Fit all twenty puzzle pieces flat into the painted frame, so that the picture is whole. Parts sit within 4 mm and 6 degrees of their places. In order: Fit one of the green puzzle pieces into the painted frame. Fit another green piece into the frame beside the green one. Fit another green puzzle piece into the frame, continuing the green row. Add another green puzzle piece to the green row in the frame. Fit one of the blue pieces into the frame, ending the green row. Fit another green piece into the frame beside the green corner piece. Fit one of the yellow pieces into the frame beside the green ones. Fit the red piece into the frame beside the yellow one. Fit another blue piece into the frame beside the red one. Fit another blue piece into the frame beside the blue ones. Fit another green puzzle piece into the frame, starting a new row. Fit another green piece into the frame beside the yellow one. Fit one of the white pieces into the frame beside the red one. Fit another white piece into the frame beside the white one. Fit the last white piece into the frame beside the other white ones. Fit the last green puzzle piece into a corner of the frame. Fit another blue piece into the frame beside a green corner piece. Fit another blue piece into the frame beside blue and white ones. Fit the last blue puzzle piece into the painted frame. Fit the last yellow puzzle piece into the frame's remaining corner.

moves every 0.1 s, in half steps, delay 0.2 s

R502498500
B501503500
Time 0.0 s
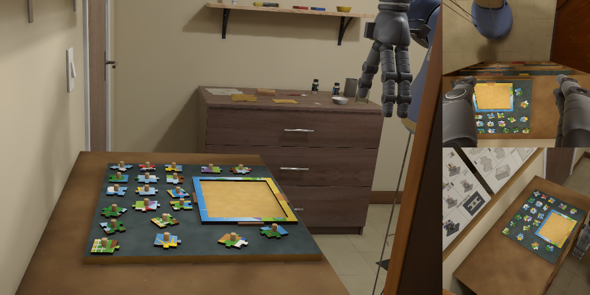C518 R586546499500600500507500400152t500408677i515590678m485590678e568435604

B504510500
B507521501
B511532501
B515541501
B518549502
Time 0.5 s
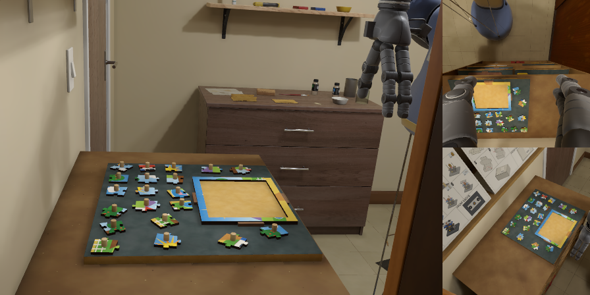C518 R585545494500600500507500400152t500408677i515590678m485590678e566435599

B519555502
B521560502
B523563502
B523565502
B522564502
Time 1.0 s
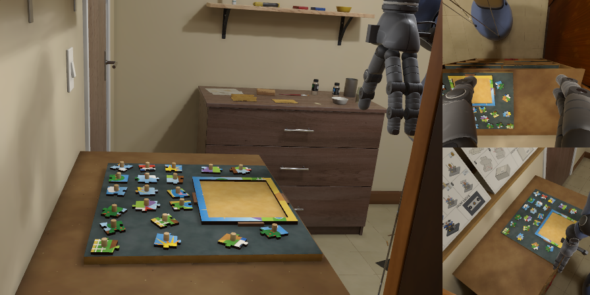C518 R577546463500600500507500400152t500408677i515590678m485590678e559435571

B521561502
B520556503
B518550502
B515542502
B512533501
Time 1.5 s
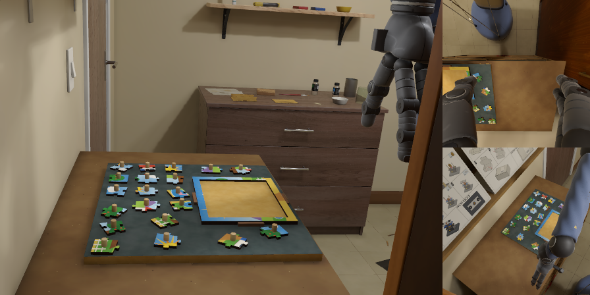C518 R569546429500600501508501400152t500408677i515590678m485590678e550435537

B508522501
B504511500
hold
hold
hold
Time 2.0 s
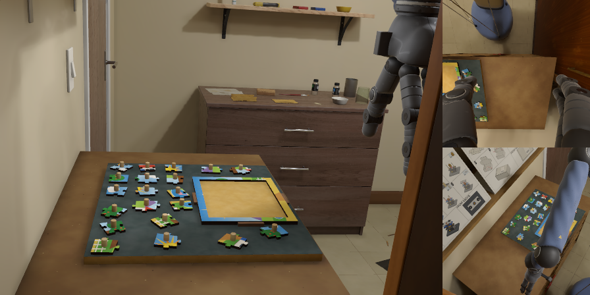C518 R566546416500600501509501400152t500408677i515590678m485590678e545435521

hold
hold
hold
hold
hold
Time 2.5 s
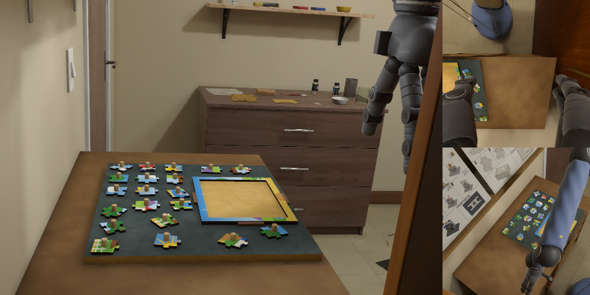C518 R566546416500600500509500400152t500408677i515590678m485590678e545435520

R498500502500494500500t500505500i500495500m500495500e504492504
R488506504500486500500t500512500i500488500m500488500e508486506
R464518513500466500500t500511500i500489500m500489500e502488514
R440528519500446500500t500510499i500490499m500490499
R421536527500428500500t500507499i500490499m500490499
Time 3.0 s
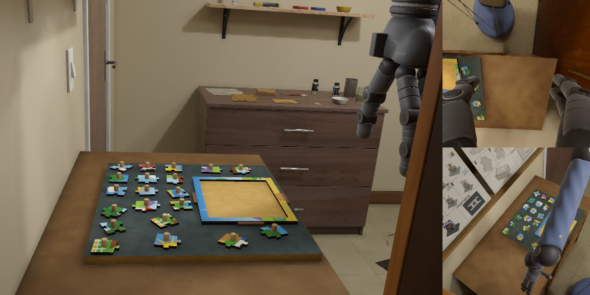C518 R565547417500600500513500401147t500414677i515584679m485584679e547433521

R411542532498418502500t500506500i500489500m500489500
R411544534498414502500t500506500i500488500m500488500e492496526
R415544532498414502500t500507500i500488500m500488500e496494518
R415542532500414502500t500508500i500488500m500488500e496498512
R413544532500414502500t500508500i500488500m500488500e496502508
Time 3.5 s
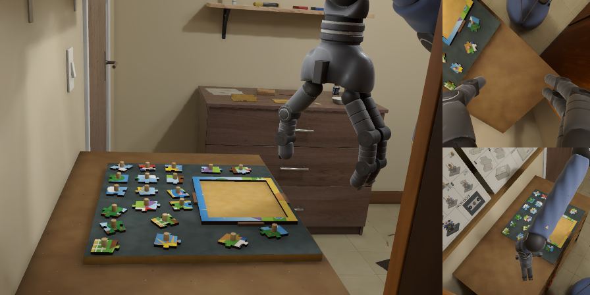C518 R541558424500600500576500435114t500428677i515565678m485565678e545432527

R411546534500414502500t500508500i500488500m500488500e498502506
R411544536498412502500t500509500i500488500m500488500e498502502
R411544538498412502500t500509500i500488500m500488500e498504498
R409546538500410502500t500510500i500488500m500488500e496508492
R409546540500408502500t500509500i500488500m500488500e496512486
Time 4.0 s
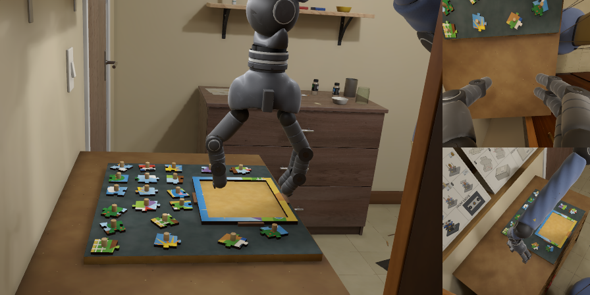C518 R517571433500600500599500510083t500441677i515547678m485547678e544432529

R407546540498408502500t500511500i500488500m500488500e496514484
R407548542498408502500t500512500i500488500m500488500
R405546542500408502500t500512500i500494500m500494500
R405546544500408502500t500512500i500495500m500495500
R407546542498408502500t500512500i500496500m500496500
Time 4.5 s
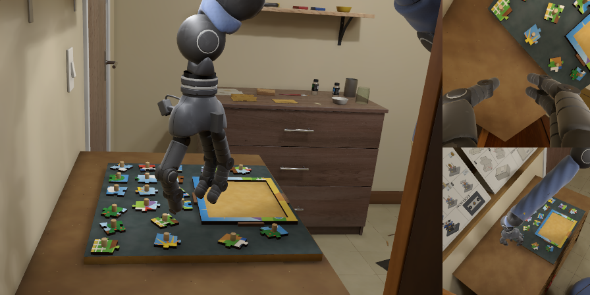C518 R494583443501600500565500576053t500455677i515530678m485530678e544434525

R413544540498416502500t500512500e468554499
R419538536498424504500t500506498i500493498m500493498e452566519
R423538535500428504500t500504500i500499500m500499500e448574527
R423536535500428502500t500507498i500495499m500495499e452578523
R425538533500430502500t500500501i500502501m500502501e456580519
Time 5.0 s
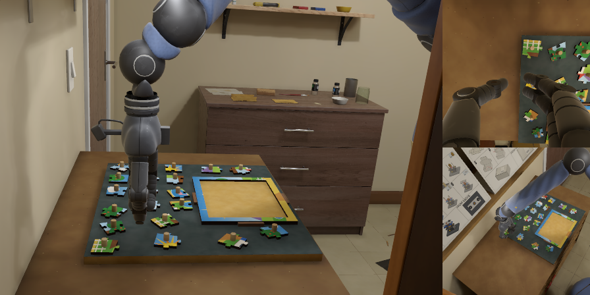C518 R467596455501600500484500599027t500473676i515522677m485522677e538445523

R437534527500440502500t500500501e464572513
R452530521500454502500t500498501e472564505
R476524510500474502500e482548502
R492516502500490502500e486536502
R500508498e490528502
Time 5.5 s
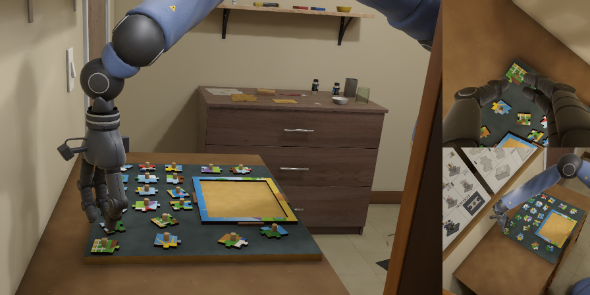C518 R450606462501600500436501577026t500474677i515523678m485523678e528462528

R502504498500500502500e492522502
Re492522500
R502500500
hold
hold
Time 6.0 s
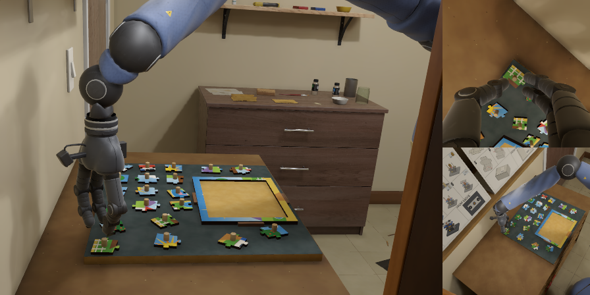C518 R450608462500600500435500576026t500474677i515523678m485524678e526466530

hold
hold
hold
R504496496
R506494496
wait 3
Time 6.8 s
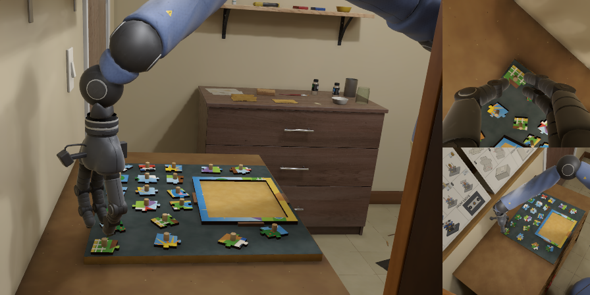C518 R450608462500600500435500576026t500474677i515523678m485524678e526466530

R506500502500496500500
R510500506500494500500e494512506
R516500510500490500500e492510512
R520502512502488500500e492510514
R514504508502490500500e492516510
R506504502e492522506
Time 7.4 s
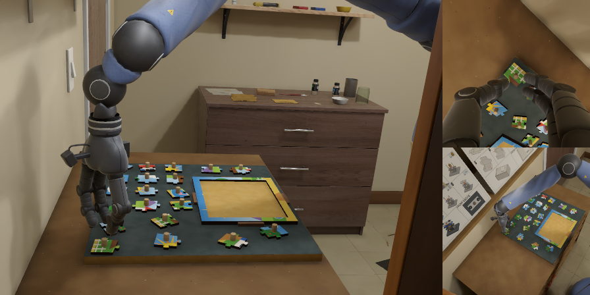C518 R452608463500600500432500573027t500474677i515524678m485524678e525466533

R502502500e492524504
R502498498500500500500e494518502
Re496514500
hold
hold
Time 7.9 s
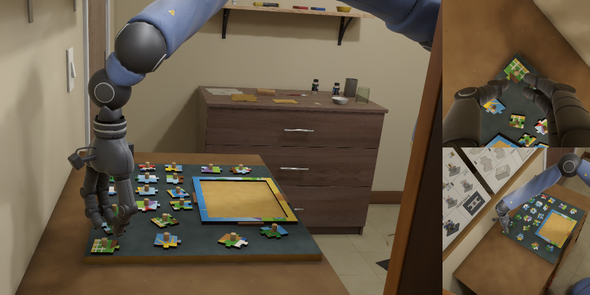C518 R453610465500600500428500570027t500474677i515524678m485524678e524468536

hold
R502500498
R502504498e494522498
R504508500e490530504
R504510500e490530504
R502508500e492528502
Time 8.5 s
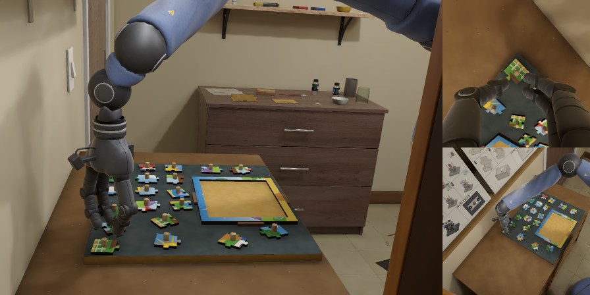C518 R453610464500600500428500570027t500474677i515524678m485524678e523469536

R502506498e492528502
R504508498e492528502
R502510498e492530500
R502508498e494526498
R502508498e496522496
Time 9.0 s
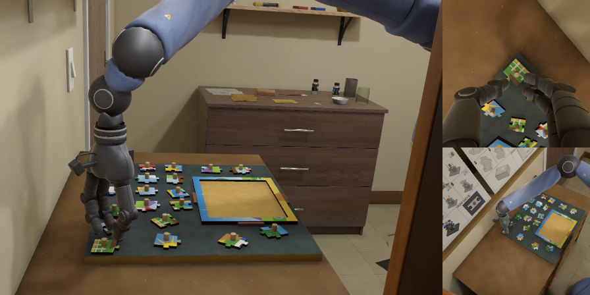C518 R453613465500600500428500570027t500474677i515524678m485524678e521474539

R502506498
R502506498
R502504500
R504504500
hold
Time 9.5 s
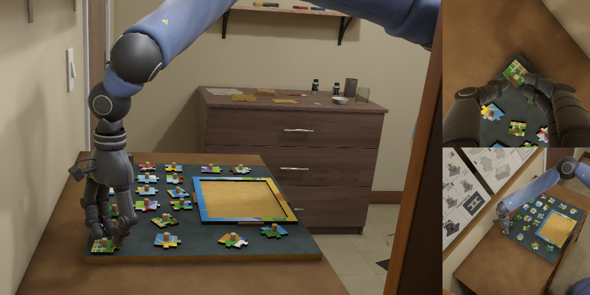C518 R453615465500600500428500570027t500474677i515524678m485524678e520477539

R502502498
R502502498
R502504498
R502498498
hold
